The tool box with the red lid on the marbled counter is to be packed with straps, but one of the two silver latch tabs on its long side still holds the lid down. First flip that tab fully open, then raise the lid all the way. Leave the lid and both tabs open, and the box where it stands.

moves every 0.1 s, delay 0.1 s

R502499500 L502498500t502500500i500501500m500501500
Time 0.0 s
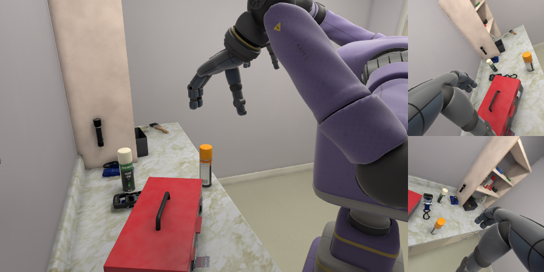C522 R547532479500600500415500552082t517489604i526592607m507592607e605493533 L507539378500600500586500448083t517511604i526408607m507408607e562544323

Lt500488502i500512501m500512501
Li500520502m500520502
Lt499490501i500519501m500519501
L502499501i500519499m500519499
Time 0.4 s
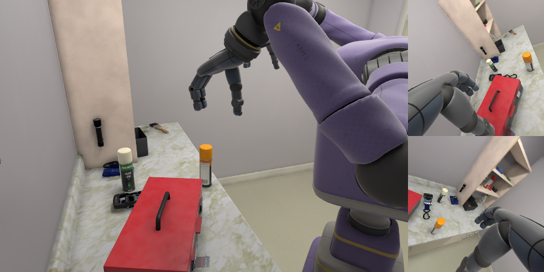C522 R547532479500600500415500552082t517489604i526592607m507592607e605493533 L507539378500600500586500448062t517501606i526423608m507423608e562544323

Li500519497m500519497
Li500519495m500519495
Li500518494m500518494
Li500517492m500517492
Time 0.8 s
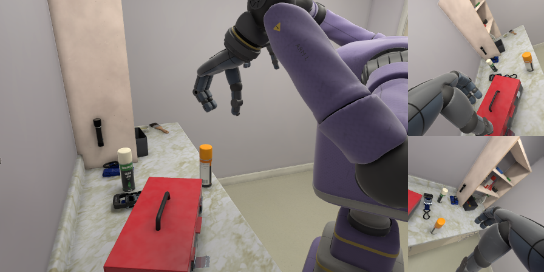C522 R547532479500600500415500552082t517489604i526592607m507592607e605493533 L507539378500600500586500448036t517498606i526446605m507446605e562544323

Li500515493m500515493
Li500513493m500513493
Lm500509495
hold
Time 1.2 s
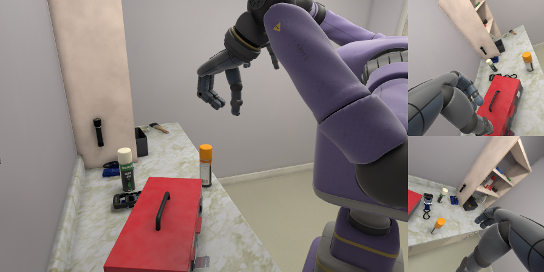C522 R547532479500600500415500552082t517489604i526592607m507592607e605493533 L507539378500600500586500448018t517498606i526465596m507465596e562544323

L501498500
hold
L500500501
L495507504501498502500
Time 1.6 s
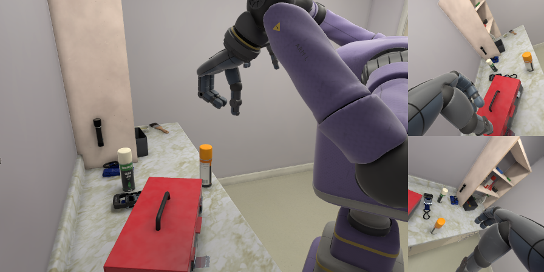C522 R547532479500600500415500552082t517489604i526592607m507592607e605493533 L506539378500600500586500448015t517498606i526467594m507467594e562544323

L489515507501495504500
L483524510501493506500
L479530513502491507500
L479535516503489509500
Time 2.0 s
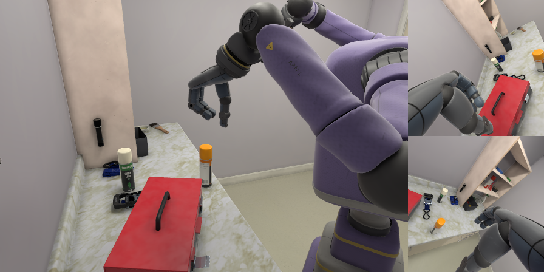C522 R547532479500600500415500552082t517489604i526592607m507592607e605493533 L500547381494600501589506455015t517498606i526467594m507467594e563546323

L481538518503488511500
L486540520502487512500
L491540521502487513500e501500499
L499538521502488514500
